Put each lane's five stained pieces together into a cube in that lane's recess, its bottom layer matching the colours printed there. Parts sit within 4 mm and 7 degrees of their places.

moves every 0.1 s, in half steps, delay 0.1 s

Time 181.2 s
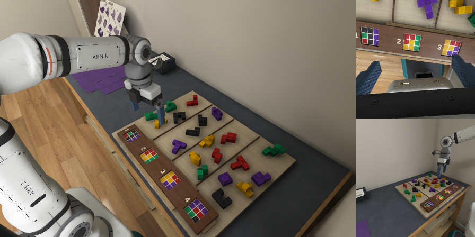C543 R467624385500600499578500437110e418540309

hold
R502498504500504500500
R506494509501512498500
R514488522505526496500
R520482535506540494500
R530476549507558493500
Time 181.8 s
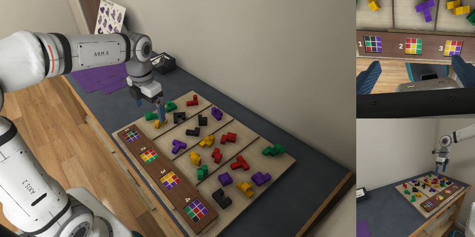C543 R469622389502600502566500425110e420540311

R538470562508572488500
R544466568507580486500
R543466569504584483500
R543466572502586482500
R543464572501586481500
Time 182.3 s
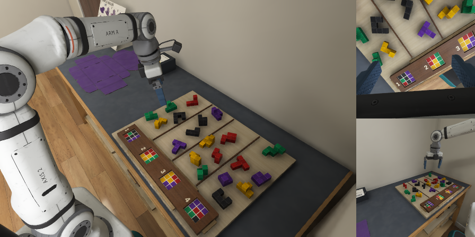C543 R480613407517599499500499400110e427542325

R544464571499586483500
R544466571496584485500
R538470562494574487500
R530476549495560489500
R520482531496542492500
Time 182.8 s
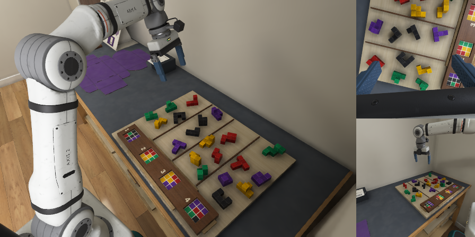C543 R490605423523595481436500423110e437552349

R514490519498526496500
R507496512498512499500
hold
R500498500
hold
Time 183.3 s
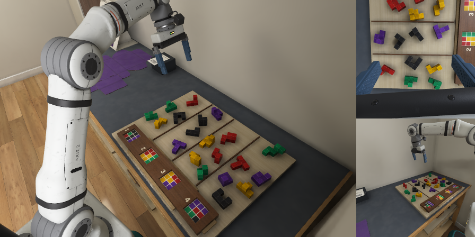C543 R492604426522595476427500431110e440556355

hold
R495500497500496500500
R491500492500488500500
R478498483502472501500
R465500474502454504500
R450500464504436505500
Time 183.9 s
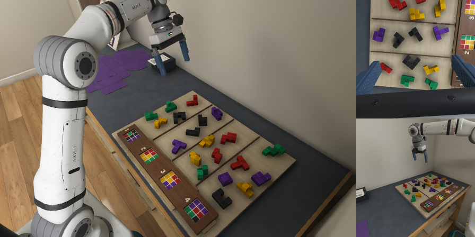C543 R489604424525595480438500422110e435551348

R439500454503422507500
R432500450502412508500
R431500449502410508500
R431502449499410509500
R431502449496410509500
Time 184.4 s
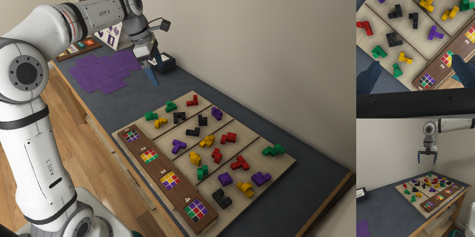C543 R473604412525597502507500400110e423541321

R438502456497418508500
R448500463497430508500
R461500472497448505500
R473500482496466502500
R487500491499482502500
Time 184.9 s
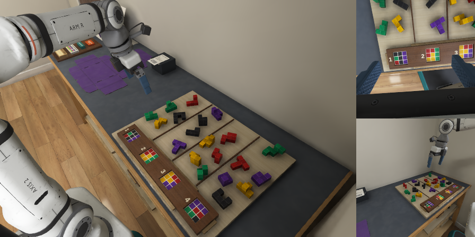C543 R459604402515598512564500423110e417540307

R495500497499494502500
hold
hold
R501500498
R508500488
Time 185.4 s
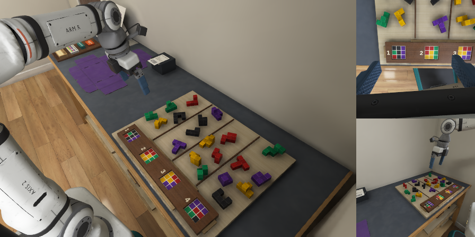C543 R458604401514598512568499427110e417540306

R517500478
R534498456
R551498435
R566498412
R578498398
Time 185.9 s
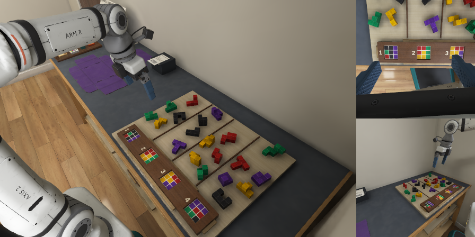C543 R466604390513598512568500427110e413540299

R583500390
R584500388
R583498390
R582498391
R573500405
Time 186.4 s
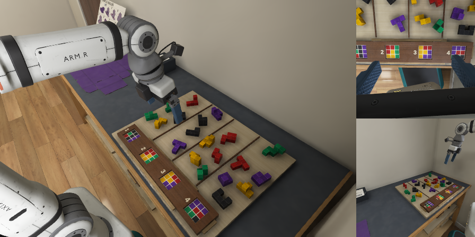C543 R488604362513598513568501427110e405541298

R559500422
R541500446
R528498466
R513498484
hold
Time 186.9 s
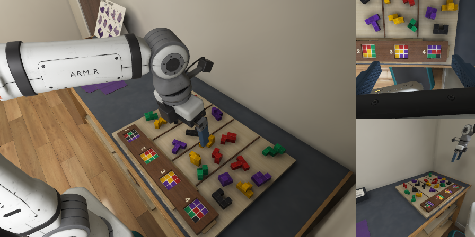C543 R500604346513598513568500427110e406541302

R500500500
hold
R502500501
R505498503500494500500
R512498511501484498500
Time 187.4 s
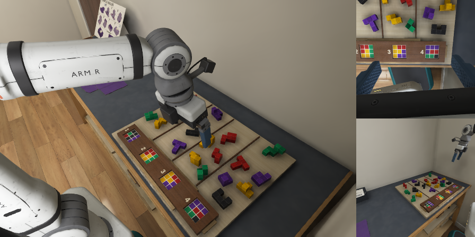C543 R500604346513598512569500428110e406541302

R523496520502470497500
R533494529504456498500
R547492538505438496500
R554490546508426496500
R558490551509420497500
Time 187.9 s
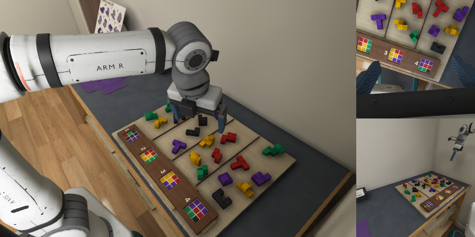C543 R510602354508597521594500465110e418540307

R559488552508418498500
R561490553508418498500
R558490551509420501500
R549490542509432501500
R540492534506446502500
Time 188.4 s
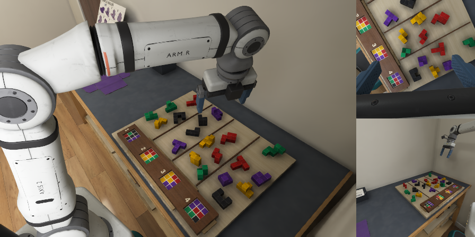C543 R525599367489595528594501535110e444544317

R526494522504462501500
R514498514504476501500
R506498506
R502498501500498500500
hold
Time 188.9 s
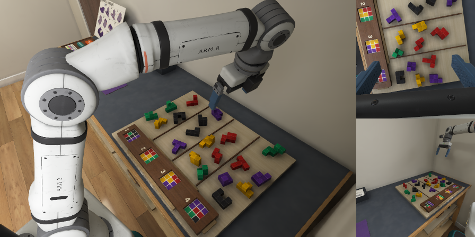C543 R529599371482594528585500553110e452547320

hold
hold
R498508499e500508500
R500522500e500522500
R500538500e500536500
R500550500e500542500
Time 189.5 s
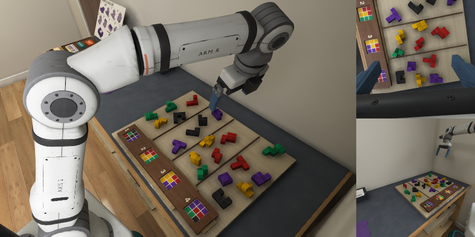C543 R529602371482594528585500552110e452551320

R500552500e500544500
R500548500e500544500
R500542500e500544500
R500542500e500544500
R500542500e500544500
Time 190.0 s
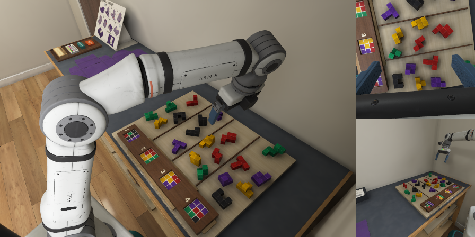C543 R529615371483594528585500552110e452563320

R498544499e500544500
R498540499e500544500
R500532500e500544500
R501518498e500532500
hold
